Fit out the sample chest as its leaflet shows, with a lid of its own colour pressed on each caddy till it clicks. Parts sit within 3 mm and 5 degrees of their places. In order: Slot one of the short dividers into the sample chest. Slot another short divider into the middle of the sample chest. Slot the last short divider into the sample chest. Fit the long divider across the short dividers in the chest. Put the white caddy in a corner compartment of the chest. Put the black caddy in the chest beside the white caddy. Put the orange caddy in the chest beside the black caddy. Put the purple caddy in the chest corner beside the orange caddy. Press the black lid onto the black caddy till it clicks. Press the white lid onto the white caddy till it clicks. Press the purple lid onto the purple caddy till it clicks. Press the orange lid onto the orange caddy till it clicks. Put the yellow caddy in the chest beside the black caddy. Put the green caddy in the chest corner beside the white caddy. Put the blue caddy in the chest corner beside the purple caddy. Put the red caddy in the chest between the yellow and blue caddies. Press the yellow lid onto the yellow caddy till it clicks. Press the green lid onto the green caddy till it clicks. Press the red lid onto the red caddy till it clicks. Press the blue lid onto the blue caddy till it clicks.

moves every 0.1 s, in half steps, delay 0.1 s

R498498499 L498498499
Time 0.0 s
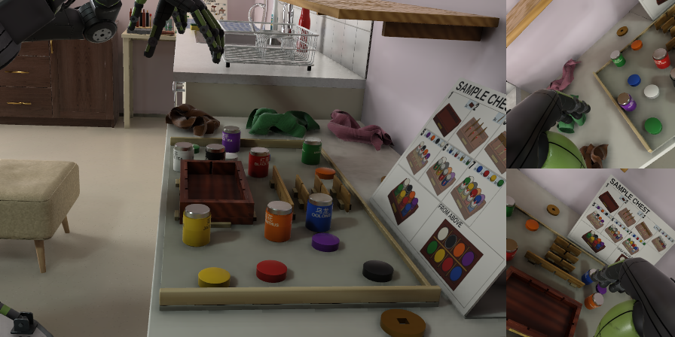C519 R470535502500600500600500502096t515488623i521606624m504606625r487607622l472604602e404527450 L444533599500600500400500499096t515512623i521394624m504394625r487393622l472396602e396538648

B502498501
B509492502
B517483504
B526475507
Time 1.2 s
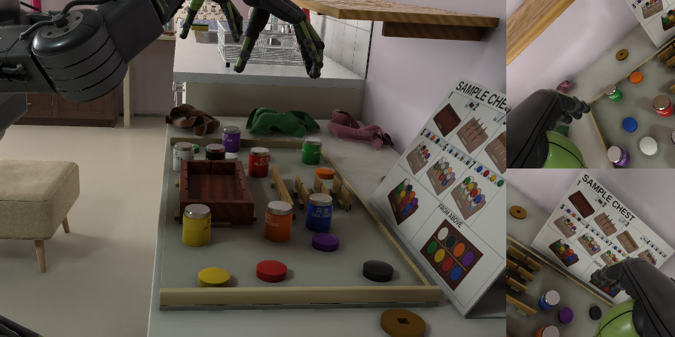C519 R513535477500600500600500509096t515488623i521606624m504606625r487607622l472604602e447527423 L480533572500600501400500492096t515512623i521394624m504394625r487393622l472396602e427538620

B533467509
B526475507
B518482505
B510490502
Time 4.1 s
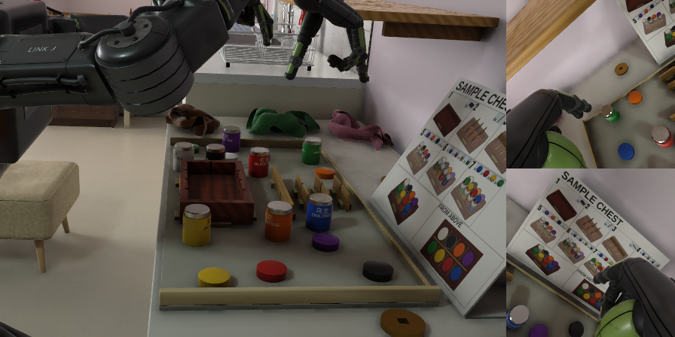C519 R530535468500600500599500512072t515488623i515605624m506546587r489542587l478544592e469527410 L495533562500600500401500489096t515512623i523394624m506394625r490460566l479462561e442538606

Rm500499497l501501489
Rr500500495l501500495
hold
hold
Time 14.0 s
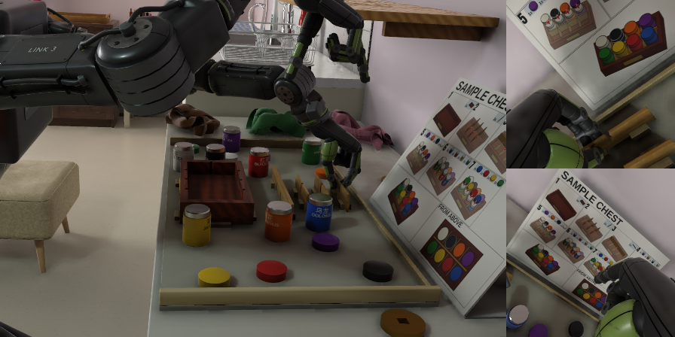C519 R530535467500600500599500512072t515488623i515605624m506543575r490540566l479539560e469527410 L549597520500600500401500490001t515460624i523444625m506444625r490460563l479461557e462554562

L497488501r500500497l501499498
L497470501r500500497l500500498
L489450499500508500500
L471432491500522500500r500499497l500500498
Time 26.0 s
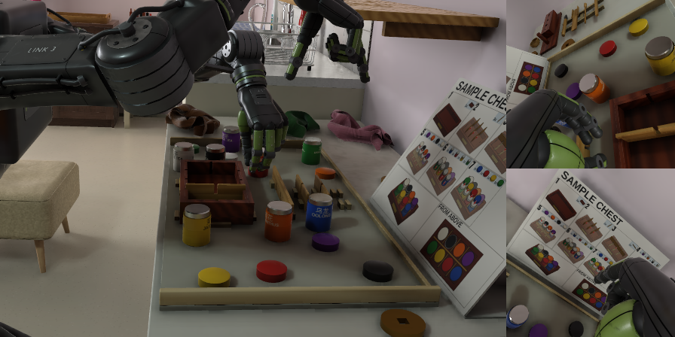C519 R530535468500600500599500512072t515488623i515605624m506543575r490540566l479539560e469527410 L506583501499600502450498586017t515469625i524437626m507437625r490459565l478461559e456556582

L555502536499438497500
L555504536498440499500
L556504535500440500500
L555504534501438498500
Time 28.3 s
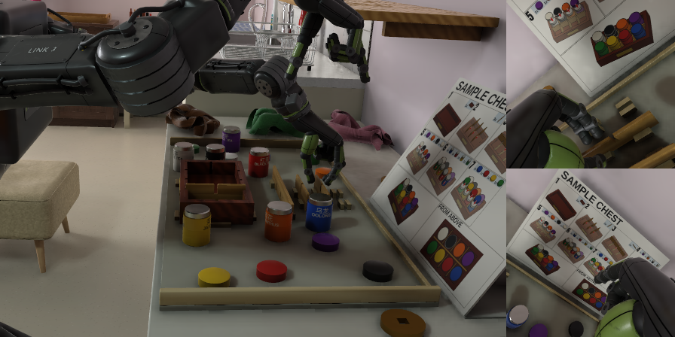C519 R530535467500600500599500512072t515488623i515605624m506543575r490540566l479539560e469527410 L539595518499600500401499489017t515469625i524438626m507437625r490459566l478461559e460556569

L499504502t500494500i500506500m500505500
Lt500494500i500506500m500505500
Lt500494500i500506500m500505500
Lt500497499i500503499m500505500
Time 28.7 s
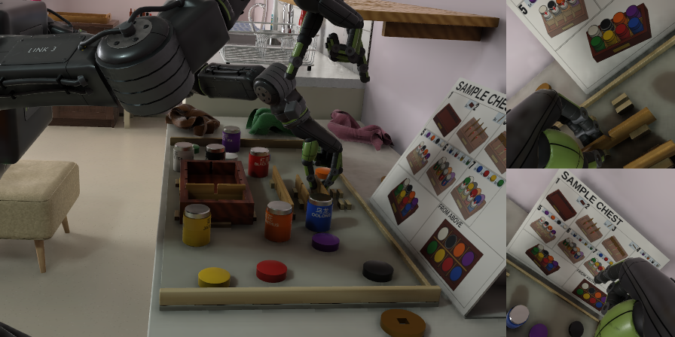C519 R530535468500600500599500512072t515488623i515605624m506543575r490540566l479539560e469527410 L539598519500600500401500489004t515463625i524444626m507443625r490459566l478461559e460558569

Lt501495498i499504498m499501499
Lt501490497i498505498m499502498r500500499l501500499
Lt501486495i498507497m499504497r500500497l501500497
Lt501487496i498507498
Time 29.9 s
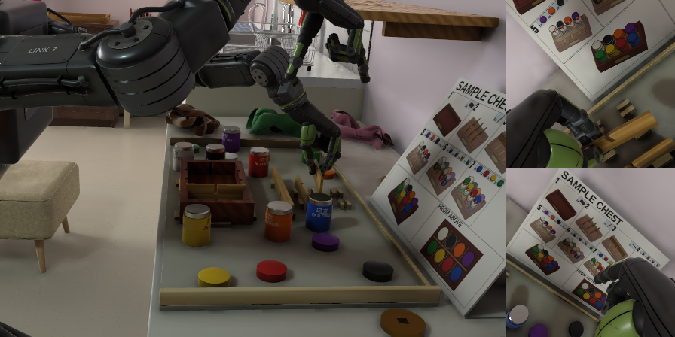C519 R530535467500600500599500512072t515488623i515605624m506543575r490540566l479539560e469527410 L536588518501600501400501498000t514461625i524446626m506445625r490460559l479461553e460554573

L435486486499562502500e479502552
L433490485499564502500e478508545
L432490484497564501500r499499499l500499499e478510541
L432490484497566501500
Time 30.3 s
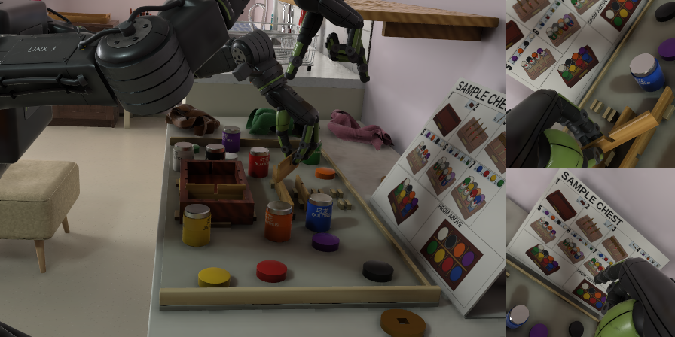C519 R530535468500600500599500512072t515488623i515605624m506543575r490540566l479539560e469527410 L525583515501600501407500536000t514461625i524446626m506445625r491459557l479460552e456554584

L432490484500566500500
L432490484500566500500
L432490484499566502500
L433490485499564502500
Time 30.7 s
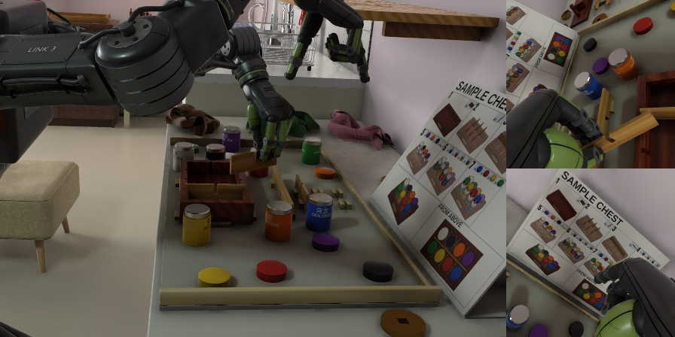C519 R530535468500600500599500512072t515488623i515605624m506543575r490540566l479539560e469527410 L508581511502600501441500580000t514461625i524446626m506445625r490458556l478459551e452555590

L435496486499560502500
L441502487501554503500
L460514490501538503500
L482528495500516500500
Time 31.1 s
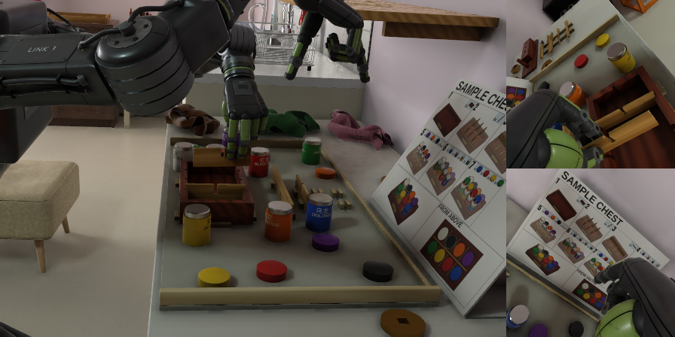C519 R530535468500600500599500512072t515488623i515605624m506543575r490540566l479539560e469527410 L494581508501600501482500598000t514461625i524446626m506445625r490458556l478459551e452557590

L494528499
L499512502499500502500
hold
L497498501500500500500
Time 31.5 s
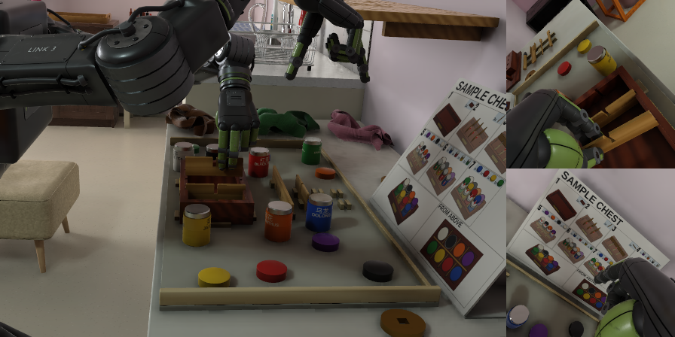C519 R530535468500600500599500512072t515488623i515605624m506543575r490540566l479539560e469527410 L492585508501600500489500599000t514461625i524446626m506445625r490458556l478459551e451560589

hold
hold
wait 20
L498500499499496502500
L498500499498494504500
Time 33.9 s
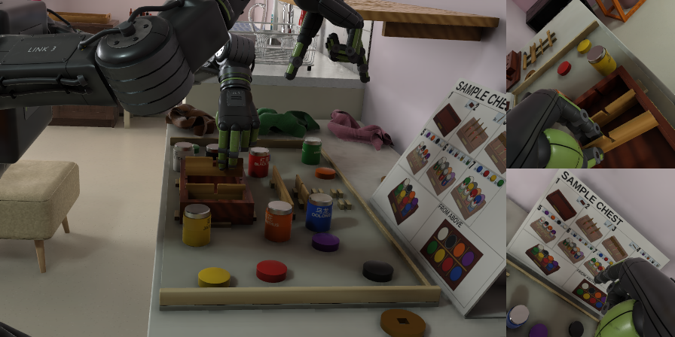C519 R530535468500600500599500512072t515488623i515605624m506543575r490540566l479539560e469527410 L492586508501600501489500599000t514461625i524446626m506445625r490458556l478459551e451560589

L499500502498492504500
L499500502499492502500
hold
L497500501
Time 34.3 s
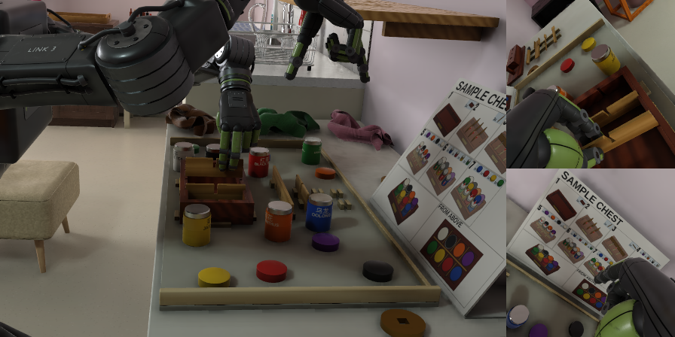C519 R530535468500600500599500512072t515488623i515605624m506543575r490540566l479539560e469527410 L492586507498600499484500599000t514461625i524446626m506445625r490458556l478459551e451560590

hold
hold
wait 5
L499500502499500502500
L499502502
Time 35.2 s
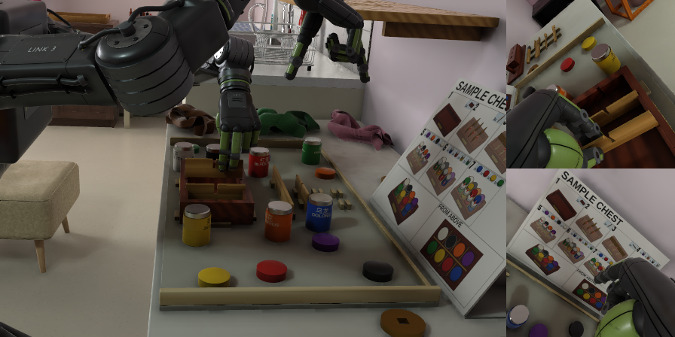C519 R530535468500600500599500512072t515488623i515605624m506543575r490540566l479539560e469527410 L492586507498600499484500599000t514461625i524446626m506445625r490458556l478459551e450561590

L498502499
L498502499
L498502499
hold
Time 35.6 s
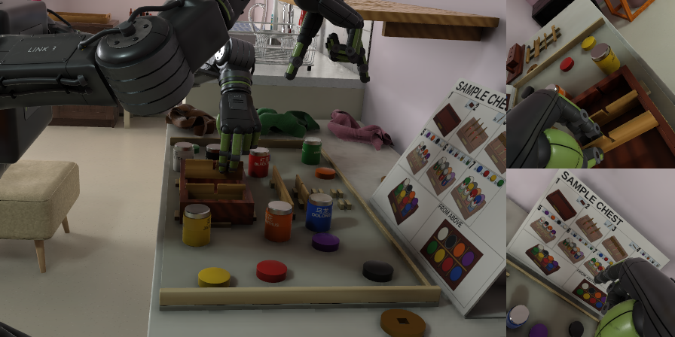C519 R530535468500600500599500512072t515488623i515605624m506543575r490540566l479539560e469527410 L492587507498600499484501599000t514461625i524446626m506445625r490458556l478459551e450561590

hold
L496498503
hold
L498500504
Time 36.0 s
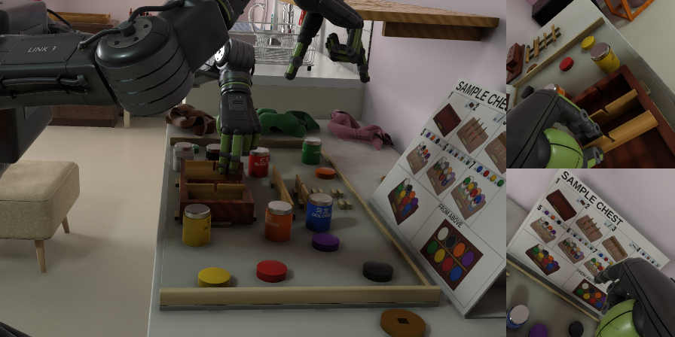C519 R530535468500600500599500512072t515488623i515605624m506543575r490540566l479539560e469527410 L492587507498600499484500599000t514461625i524446626m506445625r490458556l478459551e450561590

L501500503
L500500500
L499500497
L496500498
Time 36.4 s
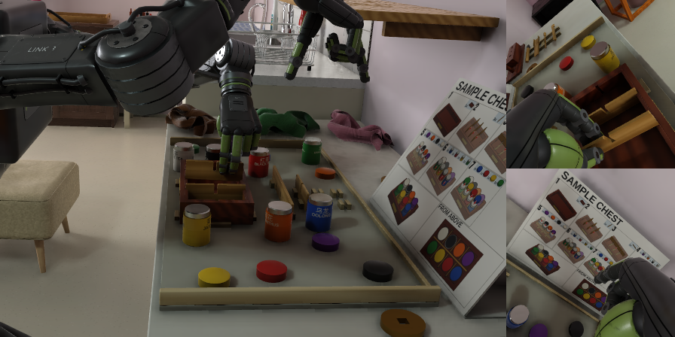C519 R530535468500600500599500512072t515488623i515605624m506543575r490540566l479539560e469527410 L493588508498600499484501599000t514461625i524446626m506445625r490458556l478459551e450561590

L496500500
L497502501
hold
hold
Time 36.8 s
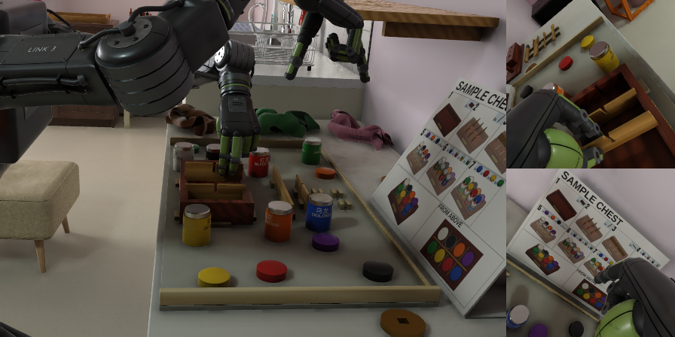C519 R530535468500600500599500512072t515488623i515605624m506543575r490540566l479539560e469527410 L492588507498600499484500599000t514461625i524446626m506445625r490458556l478459551e450562590

hold
L499506502
L499514502500498500500
L499520502
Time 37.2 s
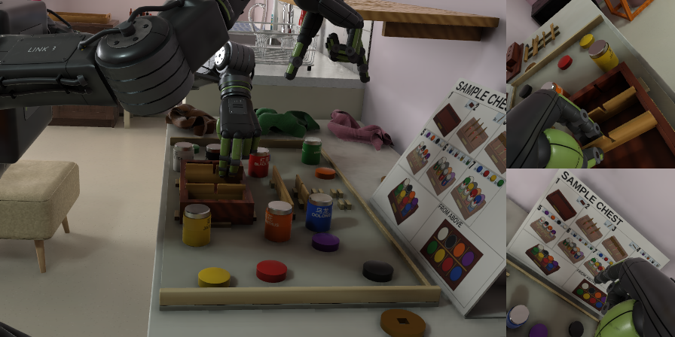C519 R530535468500600500599500512072t515488623i515605624m506543575r490540566l479539560e469527410 L493590508498600499484500599000t514461625i524446626m506445625r490458556l478459551e450562590

L497518501
L497516501
L497510501
L497504501
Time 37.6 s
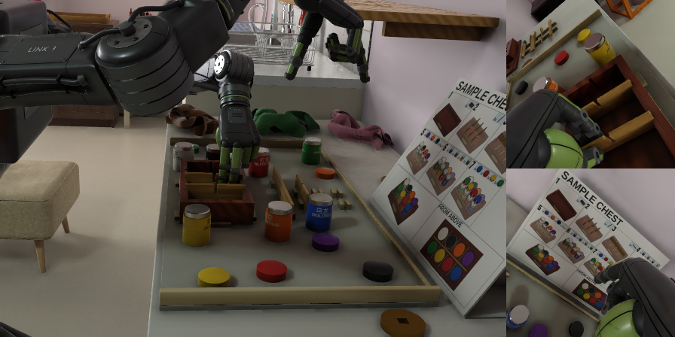C519 R530535468500600500599500512072t515488623i515605624m506543575r490540566l479539560e469527410 L492594508497600499483500599000t514461625i524446626m506445625r490458556l478459551e449564590

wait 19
Lt501493498i499504499m500503499r500499500
L497498501t500499500i500501500m500501500r500500499
Lt500502500i500498500m500498500r500501500
L497494501t500504500i500496500m500496500r500501500
L499478502t500508499i500488500m500491499r500501502l500501501e506482501
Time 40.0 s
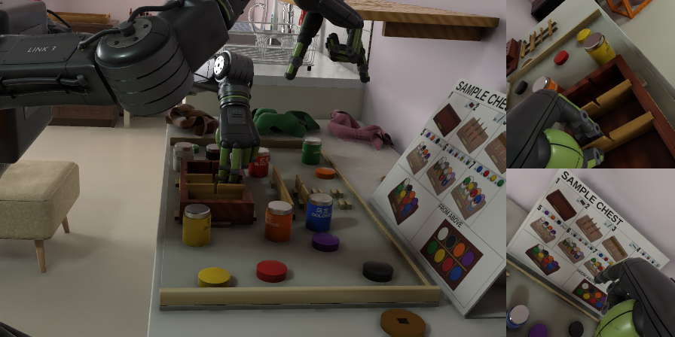C519 R530535468500600500599500512072t515488623i515605624m506543575r490540566l479539560e469527410 L492594508498600499483500599003t514462625i524445626m506444625r490458556l478459551e449565590

L504460502501494498500t501507499i500492499m500493500r500499504l500501503
L520458506501476498500t501504499i500496499m500497500r500501505
L535464512502456501500t501501500l501501506
L545474517502442501500i500501500r500502504
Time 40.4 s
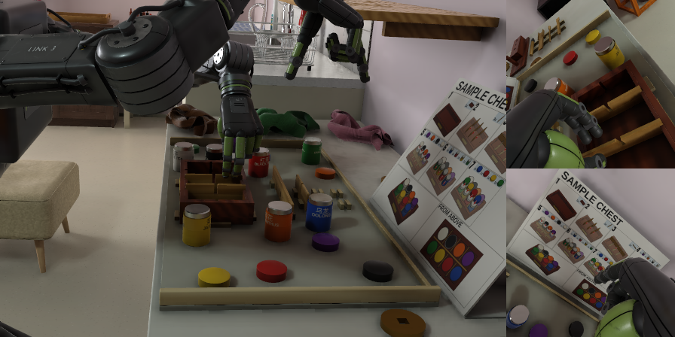C519 R530535468500600500599500512072t515488623i515605624m506543575r490540566l479539560e469527410 L494588508498600499475500597018t515469624i524436625m506436625r490459560l478460554e450560591

L550486517501436498500m500501500l500500503
L550494517502434496500r500500502l500500502
L550494517504434497500r500500502
L552492517503434499500
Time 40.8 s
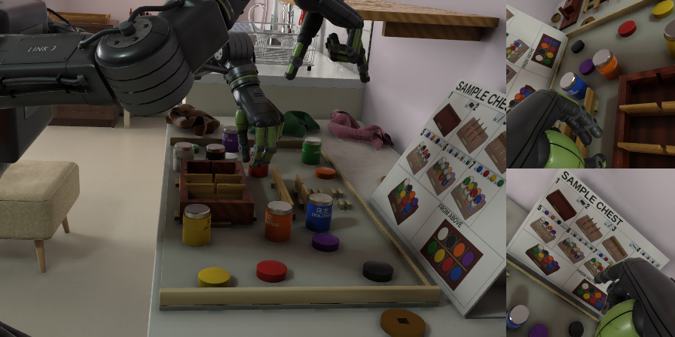C519 R530535468500600500599500512072t515488623i515605624m506543575r490540566l479539560e469527410 L505584512498600500434499575017t515469624i524437625m506437625r490461564l478460558e451557591

L552494517501434498500r500500502
L550496517502434496500r500499501
L550494517502434496500
L548492516501438498500e523480460
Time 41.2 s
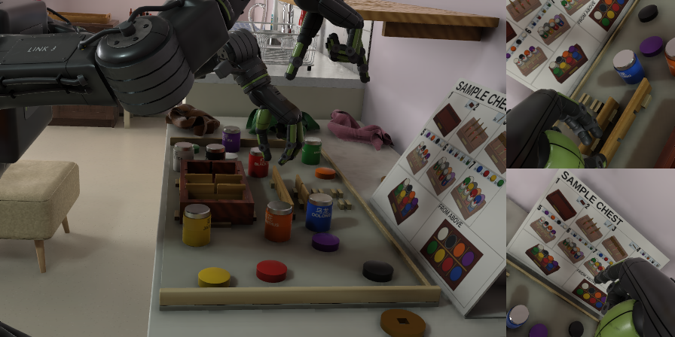C519 R530535468500600500599500512072t515488623i515605624m506543575r490540566l479539560e469527410 L517584516499600500406499533017t515469624i524437625m506438625r490460566l478461559e454555586

L542496515503444499500
L528508511503462499500
L513516505501478498500
L504514505
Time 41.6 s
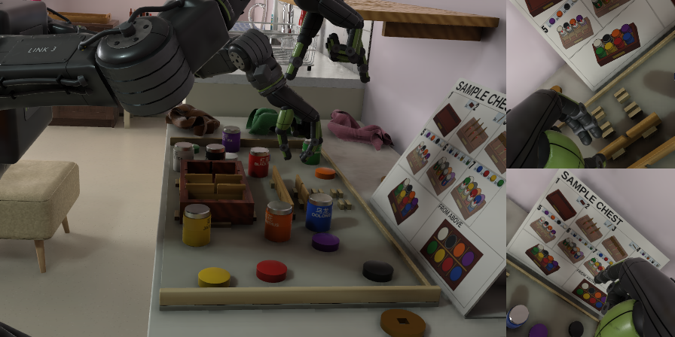C519 R530535467500600500599500512072t515488623i515605624m506543575r490540566l479539560e469527410 L527583519500600500400500494017t515469624i524437625m506438625r490460566l478461559e458552578

hold
L497498501500500500500
hold
hold
hold
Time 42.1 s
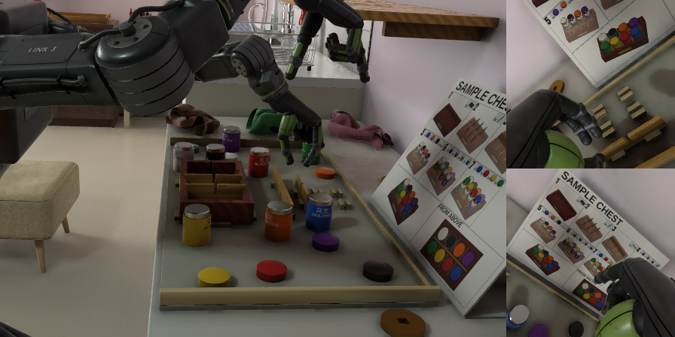C519 R530535468500600500599500512072t515488623i515605624m506543575r490540566l479539560e469527410 L528585519500600501401500489017t515469624i524437625m506438625r490460566l478461559e458553577

hold
L501510498
L504524493
L504538493
L502544496498500499500
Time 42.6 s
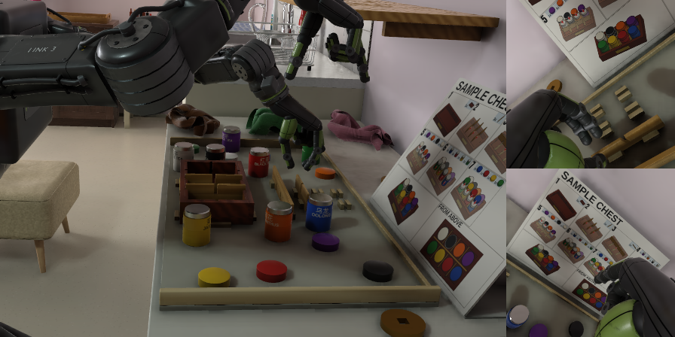C519 R530535468500600500599500512072t515488623i515605624m506543575r490540566l479539560e469527410 L528588518500600500401500489017t515469624i524437625m506438625r490460566l478461559e458555576

L501538498
L499526502t500495500i500505500m500504500
L497514501
L497504501i500505500m500504500
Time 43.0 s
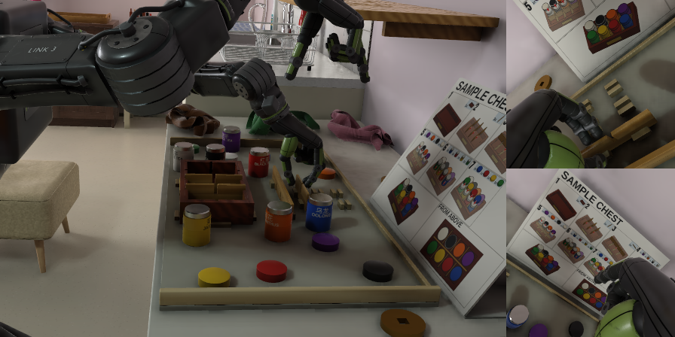C519 R530535468500600500599500512072t515488623i515605624m506543575r490540566l479539560e469527410 L529597518500600500401500489015t515468624i524438625m506438625r490460566l478461559e458559575

L497500501t500496500i500505500m500505500
Lt500496500i500505500
Lt500496500i500506500m500505500
Li499501500m501500500
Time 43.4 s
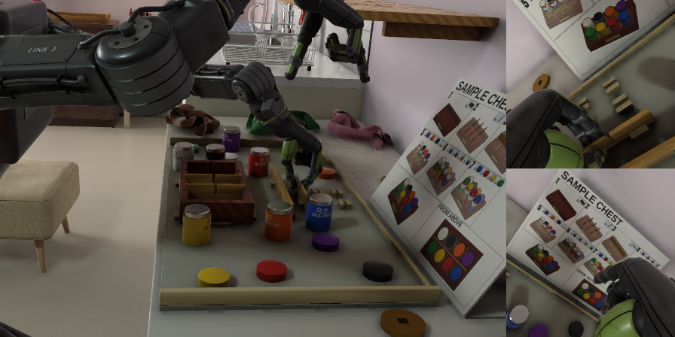C519 R530535468500600500599500512072t515488623i515605624m506543575r490540566l479539560e469527410 L529598518500600500401500489004t515463624i524444626m506444625r490460566l478461559e457560575

Lt500496499i499503499m500502499
Lt501492497i498505498m500504498r500500497l501500498
Lt501490496i498506497m499505497
Lt501490496i498508497m499506497r500500497l501500497
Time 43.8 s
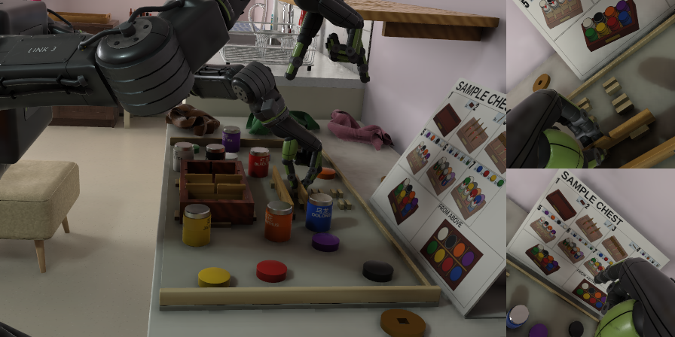C519 R530535468500600500599500512072t515488623i515605624m506543575r490540566l479539560e469527410 L529598518500600500401500489002t515461624i524445626m507445625r490460564l479460558e457560575

Lt501490497m499506498r500500497
L497484501i499507498l500500498
L497466501m500505498r500500497l500500498
L488446501500510500500
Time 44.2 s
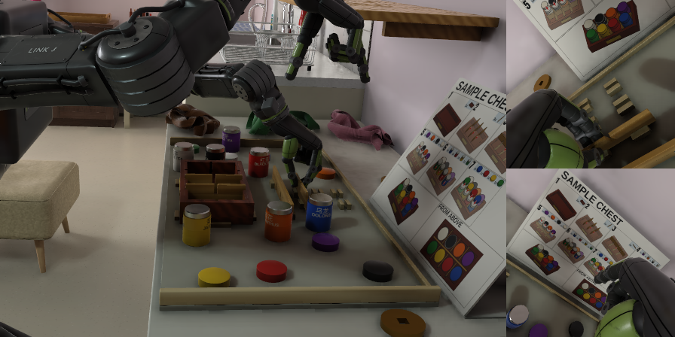C519 R530535468500600500599500512072t515488623i515605624m506543575r490540566l479539560e469527410 L529596518500600500401500489001t515462624i524446626m506446625r490460561l479460555e457559575

L477430501500526500500r500499497l500499498
L463438505500542500500e490472544
L452464506500556500500r500499498l500499498
L446482508500564500500
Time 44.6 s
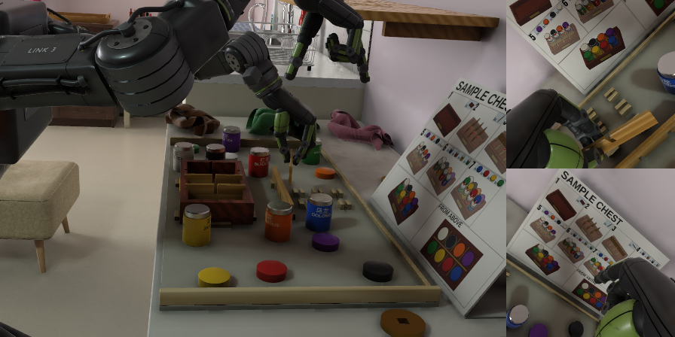C519 R530535467500600500599500512072t515488623i515605624m506543575r490540566l479539560e469527410 L524584518500600500400500508001t515462624i524446626m506446625r490459558l479460553e457554581

L444484507499566502500r500499498l500499498
L444484507499564502500
L445484505499564502500
L444486504499566502500r499498499
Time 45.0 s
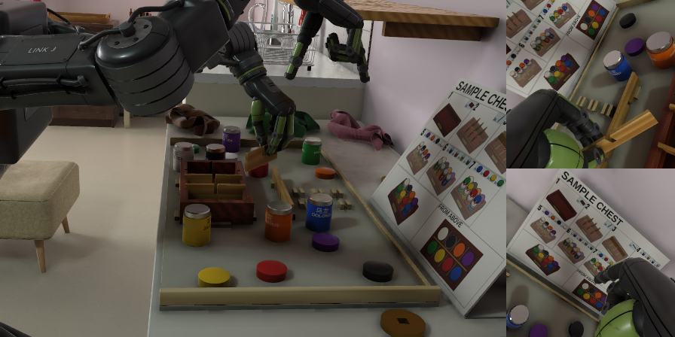C519 R530535468500600500599500512072t515488623i515605624m506543575r490540566l479539560e469527410 L511580519500600501419500558001t515462624i524446626m506446625r490458556l478458551e451554592

L444484504497566501500
L444484507499566502500
L443486506499566502500
L448500504499560502500
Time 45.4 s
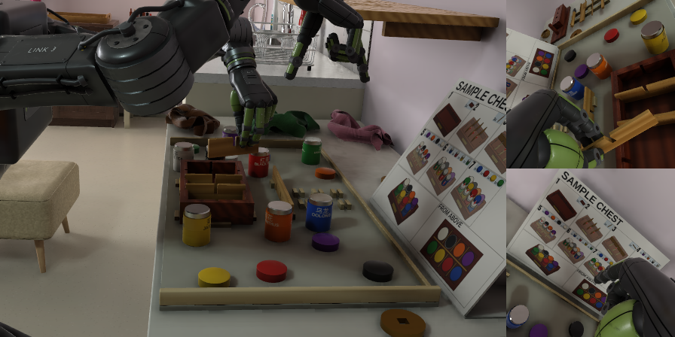C519 R530535468500600500599500512072t515488623i515605624m506543575r490540566l479539560e469527410 L499577520500600501457500590001t515462624i524446626m506446625r490457556l478458551e447554598

L455522503499552502500
L470534502499536502500
L486540501e492516502
L495530502
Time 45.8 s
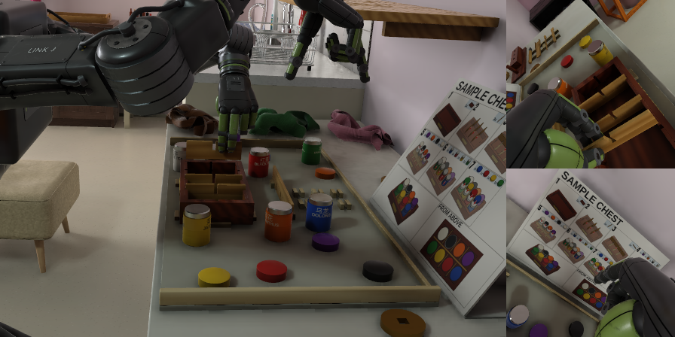C519 R530535468500600500599500512072t515488623i515605624m506543575r490540566l479539560e469527410 L491581521500600500488500599001t515462624i524446626m506446625r490457556l478458551e446558598

L497512501500500500500
hold
hold
hold
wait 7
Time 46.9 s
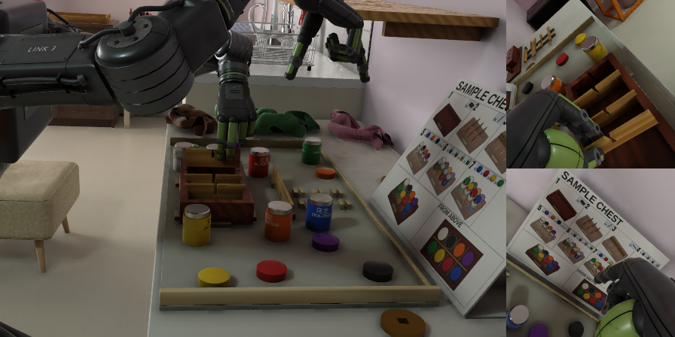C519 R530535468500600500599500512072t515488623i515605624m506543575r490540566l479539560e469527410 L491585521500600500489500599001t515462624i524446626m506446625r490457556l478458551e445559599

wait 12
L499500497504498502500
L499504497504496505500
L501504498
L500502500
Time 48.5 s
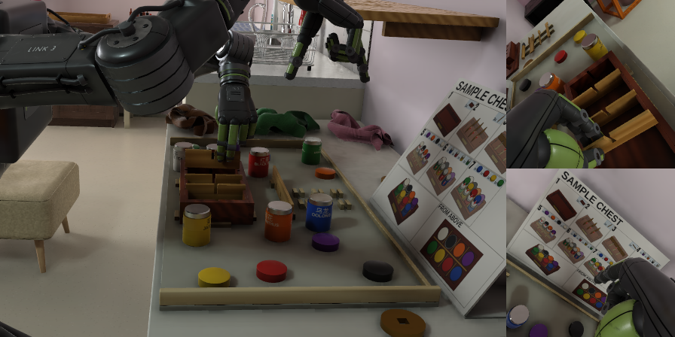C519 R530535468500600500599500512072t515488623i515605624m506543575r490540566l479539560e469527410 L491586521498600502487498599001t515462624i524446626m506446625r490457556l478458551e446559598

L498502499
L496502500
L496502498
hold
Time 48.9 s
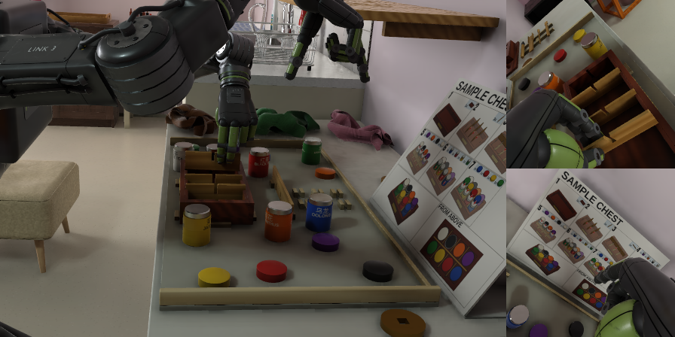C519 R530535468500600500599500512072t515488623i515605624m506543575r490540566l479539560e469527410 L491587520498600502487498599001t515462624i524446626m506446625r490457556l478458551e446559598

hold
L496498503
hold
L498498504i499505498
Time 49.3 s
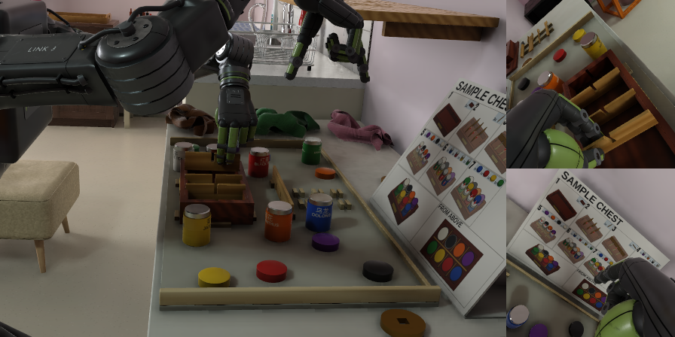C519 R530535468500600500599500512072t515488623i515605624m506543575r490540566l479539560e469527410 L491587520498600502487498599001t515462624i524446626m506446625r490457556l478458551e445559598

L502500501
hold
L499500497
L496500498
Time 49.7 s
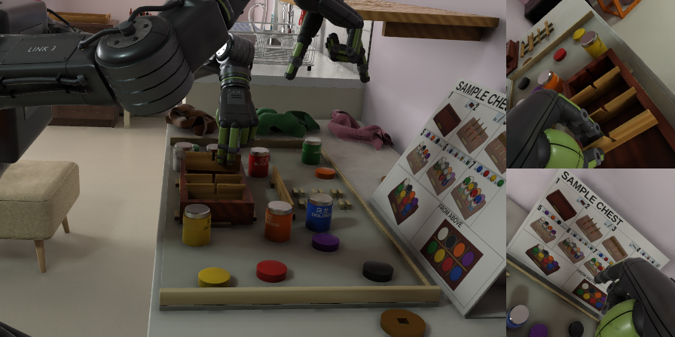C519 R530535468500600500599500512072t515488623i515605624m506543575r490540566l479539560e469527410 L491587521498600502487498599001t515462624i524446626m506445625r490457556l478458551e445560598

hold
L497502501
hold
hold
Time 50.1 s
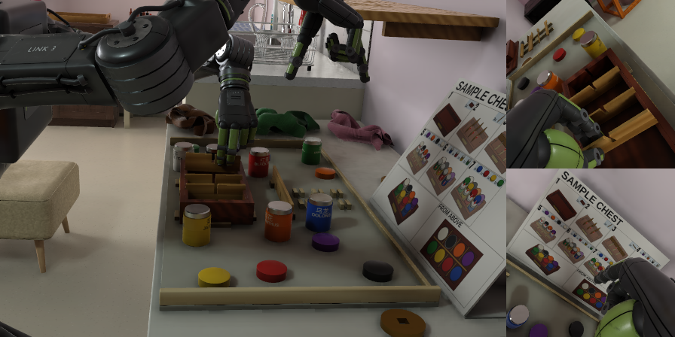C519 R530535468500600500599500512072t515488623i515605624m506543575r490540566l479539560e469527410 L491588520498600502487498599001t515462624i524446626m506445625r490457556l478458551e445560598

L497498501
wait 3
L499498502
hold
L500498500499500497500
L498500499500500496500
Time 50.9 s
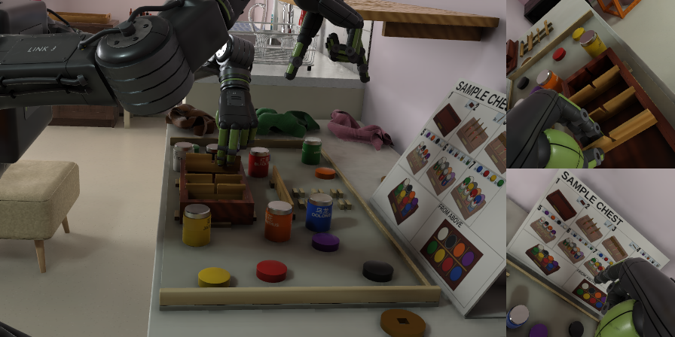C519 R530535468500600500599500512072t515488623i515605624m506543575r490540566l479539560e469527410 L491588521498600502487498599001t515462624i524446626m506445625r490457556l478458551e445560598

L497500501
L497502501
hold
L497500501
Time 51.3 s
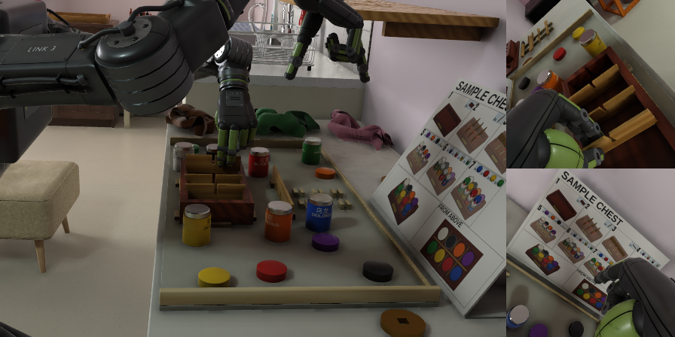C519 R530535468500600500599500512072t515488623i515605624m506543575r490540566l479539560e469527410 L491589521500600502487498599001t515462624i524446626m506445625r490457556l478458551e445560598

hold
hold
L498512499t502489496m499506497
L497522501
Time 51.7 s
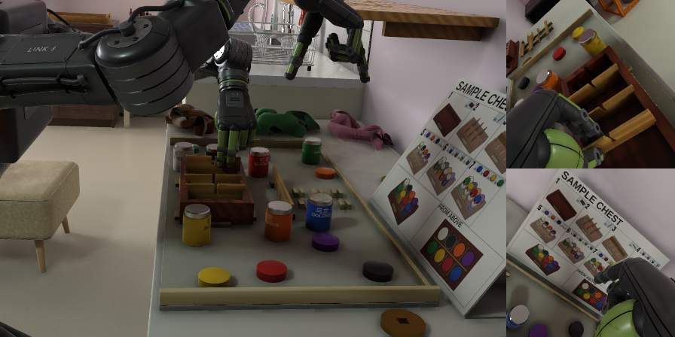C519 R530535468500600500599500512072t515488623i515605624m506543575r490540566l479539560e469527410 L491589521499600502487498599001t515462624i524446626m506445625r490457556l478458551e445560598

L497522501
L497516501
L498510499
hold
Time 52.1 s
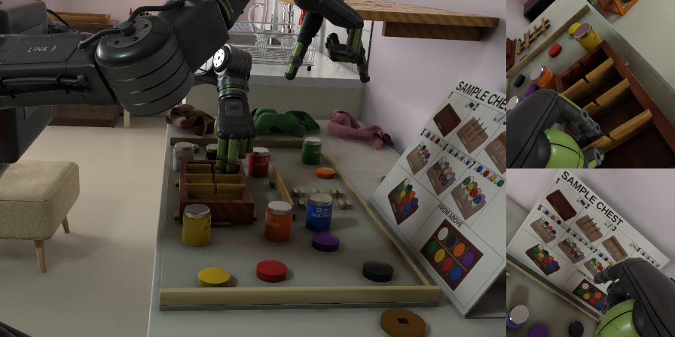C519 R530535468500600500599500512072t515488623i515605624m506543575r490540566l479539560e469527410 L491594521499600502487498599001t515461624i524446626m506446625r490457556l478458551e444563598

hold
hold
hold
hold
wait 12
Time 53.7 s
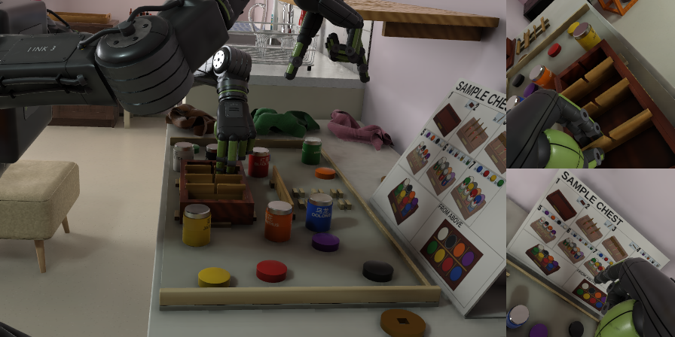C519 R530535468500600500599500512072t515488623i515605624m506543575r490540566l479539560e469527410 L491594520500600502487498599000t515461624i524446626m506446625r490457556l478458551e444563598

hold
Lt502490497m500505498
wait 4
L497498501t501493498i499503499m500503499
L497496501t500498500i500501500m500501500
Lt500502500i500498500m500499500
L498494499t500503500i500496500m500496500
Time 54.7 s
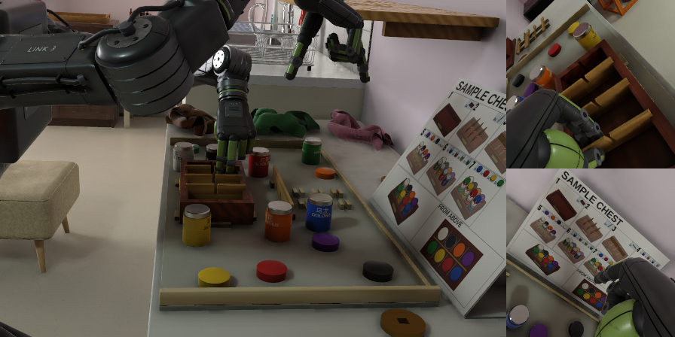C519 R530535468500600500599500512072t515488623i515605624m506543575r490540566l479539560e469527410 L491594520499600502487498599002t515463625i524446626m506445626r490457556l478458551e444563598

L498478499500498500500t500506499i500490500m500493499r500501501l500500501
L503460499500494500500t500506500i500492500m500493500r500502504l500502504
L514458491500476500500t500504500i500496500m500496500r500501503l500501503
L526466485499454497500t500501500r500501506l501502505
